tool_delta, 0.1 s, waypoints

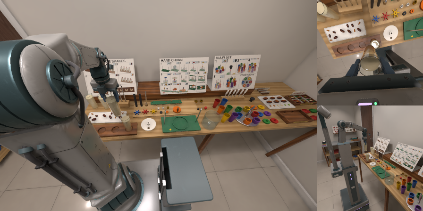R -255 408 433, 0 100 0, 100 0 -8, 59. Base. Head -95 47. Camera 736, 0 73 69, 100 0 0

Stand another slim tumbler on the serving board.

R500502498500500500494 B561500497 E501500
